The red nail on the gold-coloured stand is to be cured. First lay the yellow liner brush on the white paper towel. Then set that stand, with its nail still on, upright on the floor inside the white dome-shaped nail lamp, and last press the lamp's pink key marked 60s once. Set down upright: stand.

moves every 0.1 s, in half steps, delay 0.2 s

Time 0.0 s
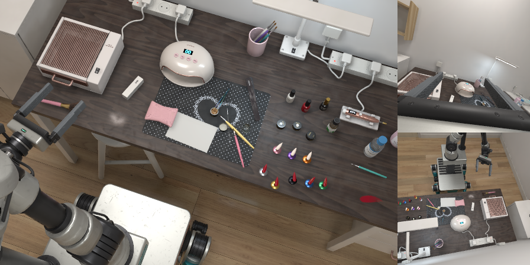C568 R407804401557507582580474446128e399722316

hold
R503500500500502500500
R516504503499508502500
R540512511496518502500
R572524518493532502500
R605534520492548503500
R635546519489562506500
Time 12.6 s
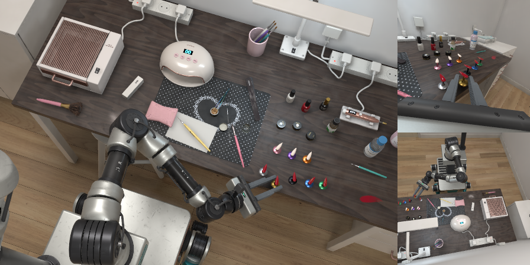C568 R570873356582539542546500411029e450820382

R413462584500474500500
R402482600500470500500
R397494606500468500500
R395500608500466500500
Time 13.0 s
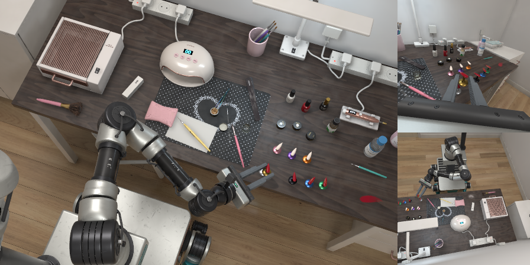C568 R558867367576539551556500417029e439814384

R392500608500466500500
R392500608500466500500
R392500608500468500500
R392500608502468501500e418478484
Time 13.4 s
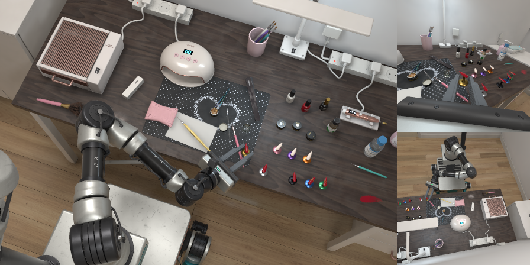C568 R541867384565539564570500429029e423812383

R392500608502468501500e422474483
R391500606502466501500
R391500606500466500500
R391500606500466500500
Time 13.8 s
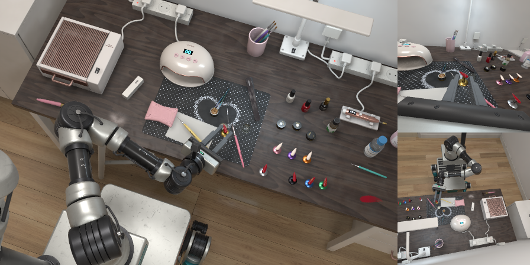C568 R523867402553539575582500443029e410809380

R391500606500468500500
R389500605500468500500
R391500604500468500500
R394504603500468500500
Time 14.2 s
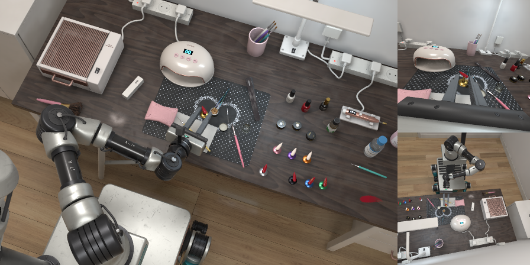C568 R505867419538539584591500459029e398806376

R409514598500472500500
R427532590500476500500
R452544573500484500500
R476548551
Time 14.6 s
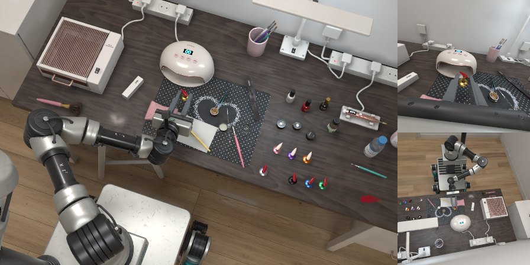C568 R489870437523540589597500475029e392806372

R492536530
R501522514
hold
hold
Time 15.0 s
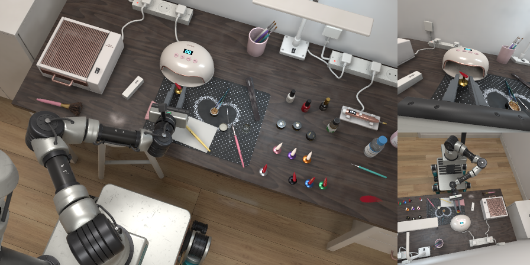C568 R487875443520539590598500478029e393809373

hold
hold
R504502517
R508504536
R514506557
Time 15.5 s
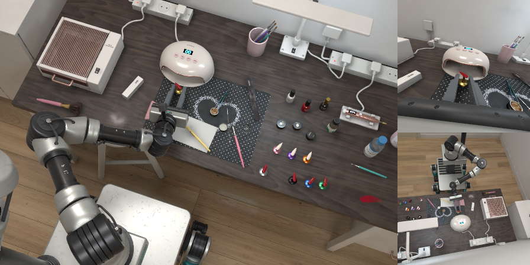C568 R487876443520539590598500478029e393810373

R517506565
R516508567
R516508564
R512508559
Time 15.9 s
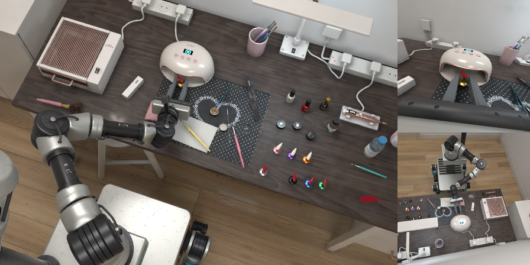C568 R490877455520539590598500478029e397810375

R512508553
R510510540
R508510531
R504508517
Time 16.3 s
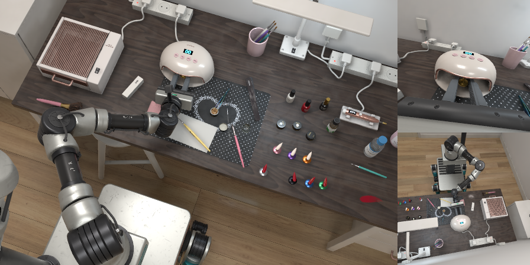C568 R492878462520539590598500478029e401811377

hold
hold
hold
hold
